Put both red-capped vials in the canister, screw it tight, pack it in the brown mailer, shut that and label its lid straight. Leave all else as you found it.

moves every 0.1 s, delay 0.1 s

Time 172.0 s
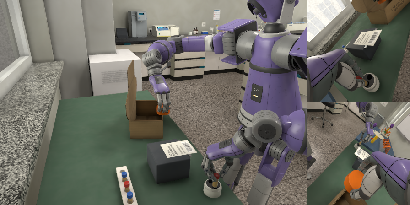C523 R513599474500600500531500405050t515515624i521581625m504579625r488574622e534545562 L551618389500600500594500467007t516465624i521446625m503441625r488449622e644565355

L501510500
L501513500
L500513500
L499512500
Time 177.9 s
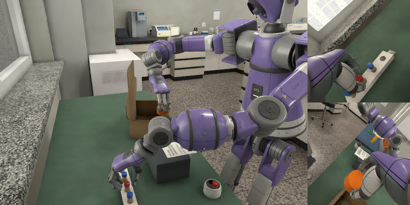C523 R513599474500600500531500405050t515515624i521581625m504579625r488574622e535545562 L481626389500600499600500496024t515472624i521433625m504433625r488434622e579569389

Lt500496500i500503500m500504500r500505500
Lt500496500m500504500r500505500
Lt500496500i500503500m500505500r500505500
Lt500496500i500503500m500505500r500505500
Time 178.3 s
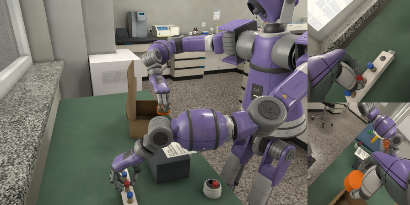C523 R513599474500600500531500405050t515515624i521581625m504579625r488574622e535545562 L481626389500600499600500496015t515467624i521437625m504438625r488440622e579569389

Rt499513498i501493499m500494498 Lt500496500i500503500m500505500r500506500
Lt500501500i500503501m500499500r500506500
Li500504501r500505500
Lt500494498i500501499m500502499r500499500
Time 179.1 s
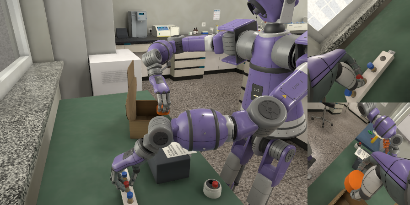C523 R513599474500600500531500405050t515515624i522580625m504579625r488574622e535545562 L481626388500600499600500496010t516464624i521438625m503440626r488445622e579569389

hold
hold
L500498500t500492498i500504499
L500494500
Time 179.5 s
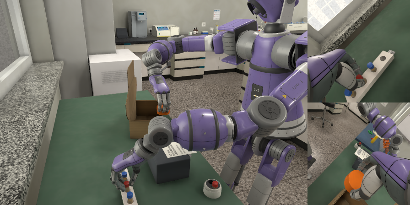C523 R513599474500600500531500405050t515515624i522580625m504579625r488574622e535545562 L481626388500600499600500496010t516465624i521439625m504440626r488445622e579569389

L500490500
L500486500
L500480501e502492491
L502475500e504490488
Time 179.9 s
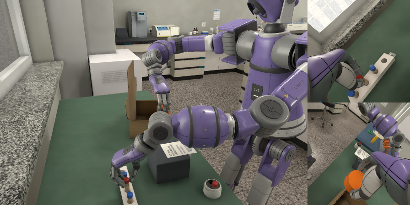C523 R513599474500600500531500405050t515515624i522580625m504579625r488574622e535545562 L481621389500600499600500496010t516465624i521439625m504440626r488445622e579568388

L511473499501501500500
L522473500501503500500
L536480499500505500500
L549485499500506500500t499490497i500505499m500505498
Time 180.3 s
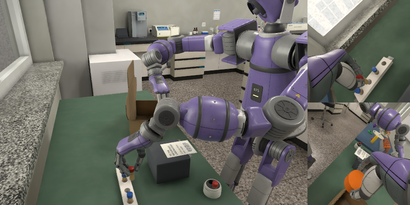C523 R513599474500600500531500405050t515515624i522580625m504579625r488574622e535545562 L488610389499600500600501493010t516465624i521439625m504440626r488445622e584566380

L556493499501507499500t499488496i500506498
L560498499501508499500m500506497
L560501500500508499500t500488496e552501472
L560502501500508499500
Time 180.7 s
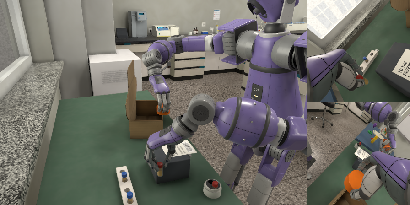C523 R513599474500600500531500405050t515515624i522580625m504579625r488574622e535545562 L511607388499600500599501483009t515464624i521440625m504440625r488445622e604570366

L559505504501508499500
L558508507501509499500
L554511510501508499500
L549512511501507499500
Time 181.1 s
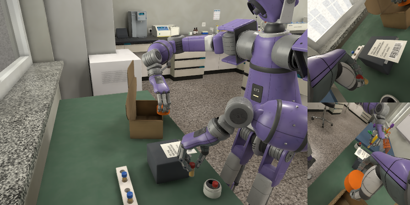C523 R513599474500600500531500405050t515515624i522580625m504579625r488574622e535545562 L536610390499600499596500472009t515464624i521439625m503440625r488445622e626569357

L537509509501505499500
Rt502513498i499493500m500494499 L525506506500504499500
L511504503500502500500t500491497i499505499m501506498
L503502501t500493498i499504499m501505498
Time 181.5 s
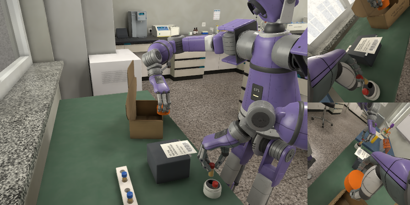C523 R513599474500600500531500405050t516515624i521581625m504579625r488574622e535545562 L550613394500600500594500465009t515464624i521439625m503440625r488445622e640566355

hold
hold
L500503500499500500500
L500507500498500501500
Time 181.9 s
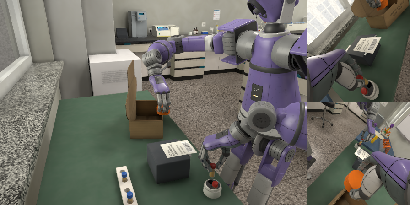C523 R513599474500600500531500405050t517515624i521581626m504579625r488574622e535545562 L550613394500600500594500465010t515465624i521439625m504440625r488445622e641566355

L500510500498500502500
L500511500498500502500
Rt499513498 L501510500
L500507500
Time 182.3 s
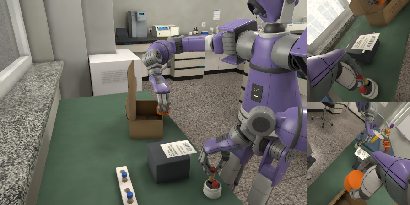C523 R513599474500600500531500405050t517515624i521581626m504579625r488574622e535545562 L550618394498600497594501465010t515465624i521439625m504440625r488445622e642567356

L500508499499500500500
L500510500
L500512500
L500514500
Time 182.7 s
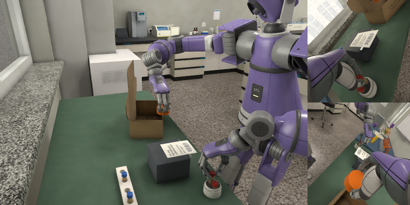C523 R513599474500600500531500405050t516515624i521581626m504579625r488574622e535545562 L550621393497600496594501465010t515465624i521439625m504440625r488445622e642568356

L500512500
L500509500
L500505500
hold
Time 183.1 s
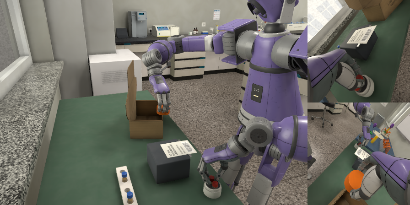C523 R513599474500600500531500405050t516515624i521581626m504579625r488574622e535545562 L550626393498600496594501465010t515465624i521439625m504440625r488445622e642570357

L500500500
hold
Lt500494498i500503499m500504498
Lt500498500i500501500m500501500
Lt500501500i500499500m500499500
Lt500501500i500498500m500498500r500498500
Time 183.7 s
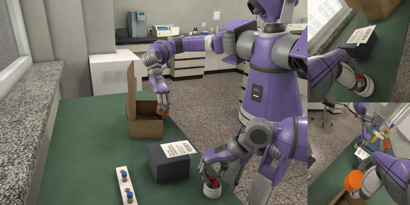C523 R513599474500600500531500405050t516515624i521581626m504579625r488574622e535545562 L550626393497600496594501465011t515466625i521439625m504440626r488445622e642571357

Lt500502500i500498500m500498500r500497500
Lt500502500i500497500m500498500r500496500
Lt500506500i500494500m500495500r500493500
Lt500506500i500496500r500490500
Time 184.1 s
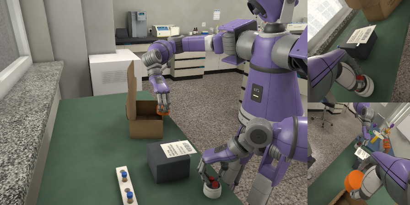C523 R513599474500600500531500405050t516515624i521581626m504579625r488574622e535545562 L550626393497600496594501465016t515468625i521436625m504437626r488442622e642571357

Li500498500
hold
hold
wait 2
Le504511506
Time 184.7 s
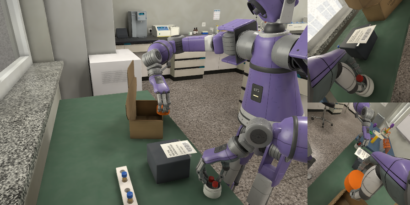C523 R513599474500600500531500405050t516515624i521581626m504579625r488574622e535545562 L550626393497600496594501465025t515473625i521433625m504433626r488432622e642571357

Le506520511
Le506524514
Le505525516
Le504526518
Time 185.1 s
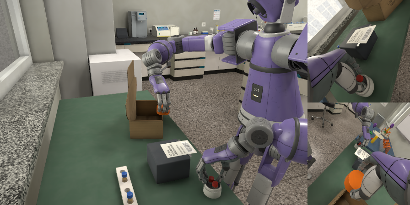C523 R513599474500600500531500405050t516515624i521581626m504579625r488574622e535545562 L550626393497600496594501465025t515473625i521433625m504433626r488432622e644577361

Le503526520
Le502527522
R500499498 L500499500t500502500i500499501m500498500r500498500e500525523
R504500492500498500500 L500496500t500507500i500493501m500492500r500493500e499514513
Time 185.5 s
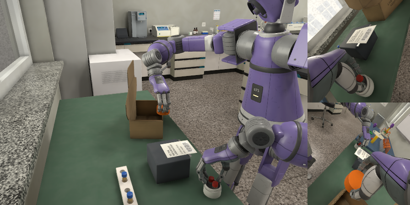C523 R513599474500600500531500405050t516515624i521581626m504579625r488574622e535545562 L550626393497600496594501465025t515473625i521433625m504433626r488432622e645588370

R508500483500496500500 L500491500500500500500t500513500i500488500m500487500r500488500e499503503
R514501468500493500500 L502485496504498500500t500516500i500484500m500484500r500484500e502496496
R519500456500490500500 L505480492509495500500t500518500i500483500m500483500r500484500
R524500448500488500500 L511479485515490500500t500514500i500486500m500487500r500486499
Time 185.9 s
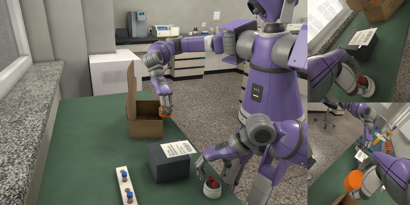C523 R516599467500600500537500407050t516515624i521581626m504579625r488574622e531546557 L550622393497600498594502466049t515485625i521421626m504421626r487421622e645591372

R526500445500488500500e478506450 L516480479521486500500
R527500444500488500500e480504445 L519482476526484500500
R525501445500488500500e485505443 L519483475528483500500r500499500
R526504445500488500500e490506441 L519483475528483500500
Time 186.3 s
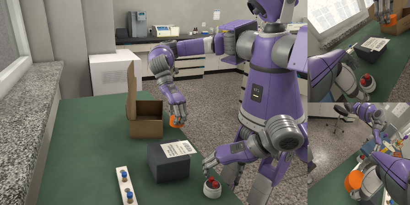C523 R527599444500600500553500415050t516515624i521581626m504579625r488574622e521549535 L556614386495596526599509486076t515499625i521408626m504408626r487407621e654587370

R526506444499487501500e495506439 L520483474528483500500
R526508446499488500500e501507440 L521485475528483500500
R527509447499488500500e506508440 L521485477527483501500e519507517
R526512448499487500500e512509439 L522485477526483505500
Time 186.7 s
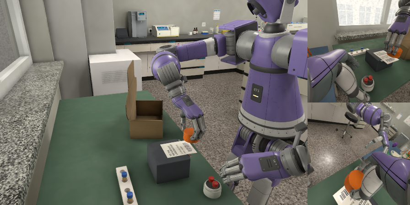C523 R538601420500600500567500426050t516515624i521581626m504579625r488574622e519551509 L564606376483578561598509516076t515499625i521407626m504408626r487407621e665586373

R524517449500487500500e518510439 L522485477526482508500
R519523454500488501500 L522485477525482511500
R515528460499489501500 L522485478524482513500
R509526472499492500500 L523486479524481514500
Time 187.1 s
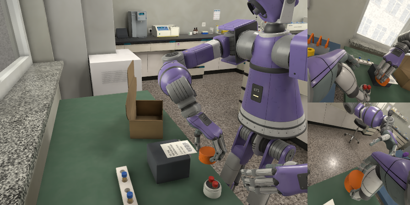C523 R547608399500600501580500440050t516515624i521581626m504579625r488574622e526556484 L573598367458548577590508543076t515499625i521407626m504408626r487407621e673592384

R504518484499495500500 L521486481523482514500
R501510493 L520487482522483513500
L518488483520484512500
L514490488516487510500
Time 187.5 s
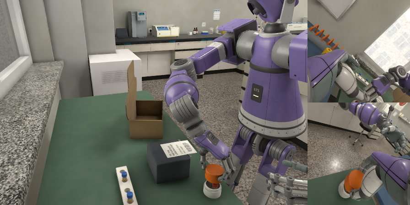C523 R550617390501600500585499447050t516515624i521581626m504579625r488574622e534560472 L581590358432511572573506568076t515499625i521407626m504408626r487407621e676599399

L509493493511492507500
L504497496505496503500
hold
hold
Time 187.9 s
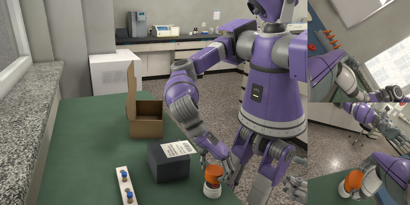C523 R550617391500600500585500447050t516515624i521581626m504579625r488574622e534560473 L585586354422491562562500578076t515499625i521407626m504408626r487407621e676602406

hold
hold
R500503499t499516498i499491499
R500506499t500525495i499485498m501490498
R501510499t501528494i499483498
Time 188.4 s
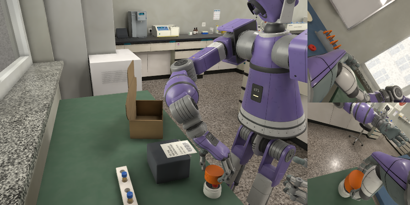C523 R550618390500600500585500447050t515515624i521581626m504579625r488574622e534560473 L585586354422492562562500578076t515499625i521407626m504408626r487407621e676602406

R500513500t502529493m501488497
R500513500i500483497
R500511500
R500507500
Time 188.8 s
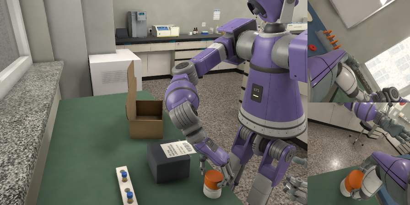C523 R550623390501600500585500447049t514516624i521580626m505579625r488574622e535563472 L585586354422492562562500578076t515499625i521407626m504408626r487407621e676602406

R500505500
R500503500
hold
hold
R500502500500511500500
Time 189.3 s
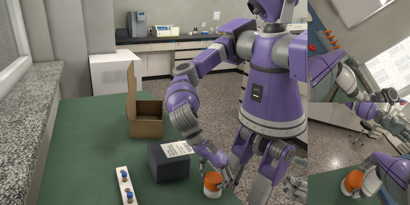C523 R550624390500600500585500447049t514516624i521580625m505579625r488574622e536564472 L585586354422492562562500578076t515499625i521407626m504408626r487407621e676602406

R500502500500522500500t503529493e486498520
R499502501500532500500
R499502501501538500500
R500502502500541500500e489503524
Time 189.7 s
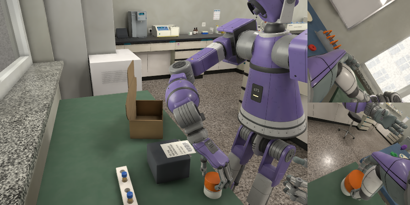C523 R550624390500600500567500426049t515516624i522580625m505579625r488574622e531563478 L585587354422492562562500578076t515499625i521407626m504408626r487407621e676602406

R501502501500541500500e498520521
R501503501500543500500
R500503501500546500500t504529493m500488498e509524507
R499502501500549500500
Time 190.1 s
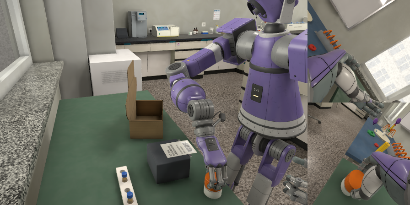C523 R550624390500600501515501401049t515516624i521580625m505579625r488574622e529567486 L585587354422492562562500578076t515499625i521407626m504408626r487407621e676602406

R500502500500550500500
R500502500500551501500
R500502500500553501500e526516472
R500502500500553501500e524503466
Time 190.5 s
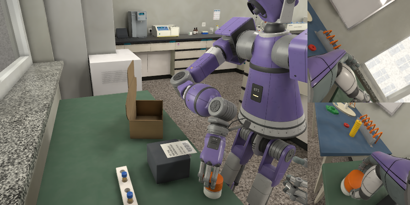C523 R550624390501600500445501416049t516516624i521580625m505579625r488574622e537577482 L585586354422492562562500578076t515499625i521407626m504408626r487407621e676602406

R500503500500552501500e524493461
R500502500500551501500e526491461
R500502501500543501500e525492467
R500502501501531500500e518490476
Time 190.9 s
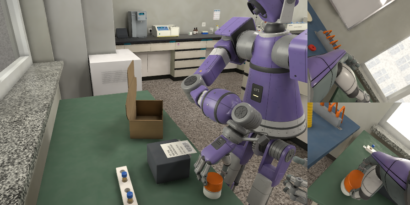C523 R550624390500600499403500477049t516516624i521580625m505579625r488574622e547576467 L585586354422492562562500578076t515499625i521407626m504408626r487407621e676602406

R500502501501518500500
hold
hold
hold
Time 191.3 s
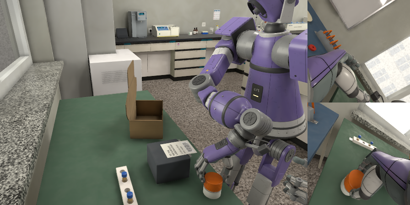C523 R550624390500600500400500506049t516516624i521580625m505579625r488574622e552574461 L585586354422492562562500578076t515499625i521407626m504408626r487407621e676602406

R500498500
R499494500
R499486500500499500500e492488499
R500480501500496500500e486482500
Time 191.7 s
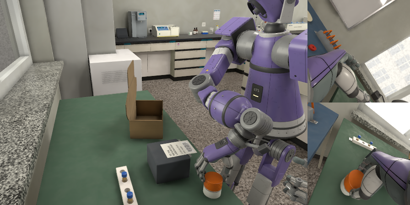C523 R550623390500600500400500506049t517516624i521580625m504579625r488574622e552573460 L585587354422492562562500578076t515499625i521407626m504408626r487407621e676602406

R500477502500487500500e480482507
R500477504500476500500e474485516
R500476506500464500500e467484526
R500478508500455500500e463482534
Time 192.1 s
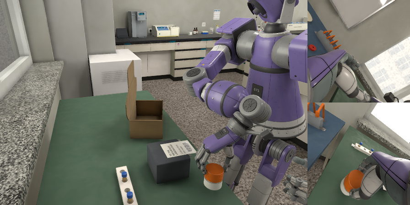C523 R550614391500600500401500487049t517516624i521580625m504579625r488574622e544566463 L585586354422491562562500578076t515499625i521407626m504408626r487407621e676602406

R500478509500450499500e465485540
R500478508501450499500
R500478508500450499500
R500478508500449499500
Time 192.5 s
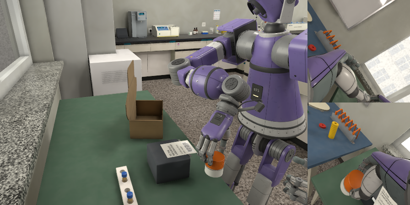C523 R550605395500600500432500427049t517516624i521580625m504579625r488574622e530559479 L585586354422492562562500578076t515499625i521407626m504408626r487407621e676602406

R499479510500450499500
R498480511500450499500
R496483513499451499500
R495485515499452499500t501529493m500489497
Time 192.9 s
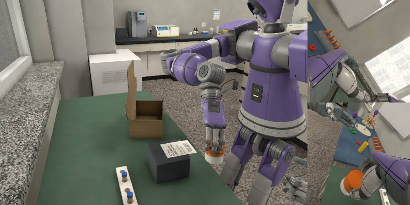C523 R550596399499600501500501400049t517516624i521580625m504579625r488574622e522552493 L585586354422492562562500578076t515499625i521407626m504408626r487407621e676602406

R495486516500451499500
R495486517500450499500
R496486517500448499500
R496486518501448499500e505491477
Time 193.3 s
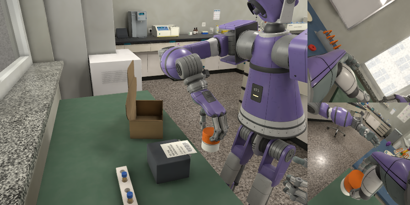C523 R548590406499600500565500424049t516516624i521580625m504578625r488574622e521550495 L585586354422492562562500578076t515499625i521407626m504408626r487407621e676602406

R496486518501449499500e507485473
R495485518501449500500e509486471
R496486518501449500500e511485470
R496487518501449500500e510474473
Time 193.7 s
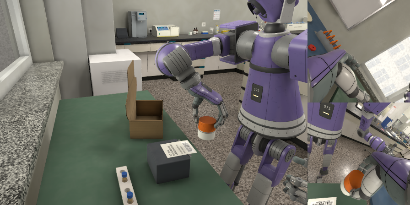C523 R546584414499600499599500490049t516516624i521580625m504578625r488574622e524545485 L585586354422492562562500578076t515499625i521407626m504408626r487407621e676602406

R496486518501449500500e510459477
R496486519501449500500e511452481
R495486519501450501500e513452486
R495485519501449501500e513454490
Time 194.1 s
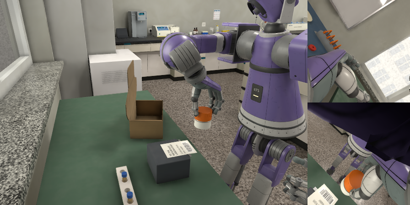C523 R545578422500600499580501560049t516516624i521580625m504578625r488574622e527531476 L585586354422492562562500578076t515499625i521407626m504408626r487407621e676602406

R496487517501452500500e510467496
R496488517501454500500e506475501
R497489513501466500500e504481504
R498494509501477500500t500529493i499483498e502487504
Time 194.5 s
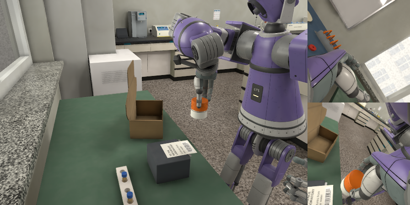C523 R543572429500600499521501598049t516516624i521580625m504578625r488574622e531515475 L585586354422491562562500578076t515499625i521407626m504408626r487407621e676602406

R499497504501488500500
hold
hold
hold
